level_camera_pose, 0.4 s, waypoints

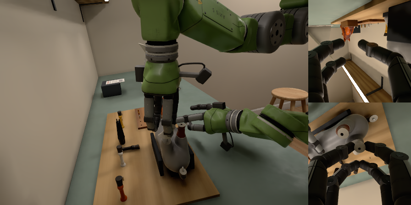R -5 204 351, -8 99 7, -28 5 -96, 12, tips 18 -14 147, 18 14 147, -18 5 146, -18 -7 146. L 79 280 526, -64 22 74, -77 -7 -64, 21, tips 18 4 145, 18 -33 147, -18 -33 146, -18 107 125. Base. Camera 359, -5 38 92, 99 12 0
R499551338492599507472505404012t500500500i500500500m500500500r500500500 L520570381436522574423493436021t500500500i500500500m500500500r500500500 B500500500

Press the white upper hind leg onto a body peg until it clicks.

R499553338492599507472505404000t500509497i500488496m500490496r500510496 L520573381438523575423500436022r500499501
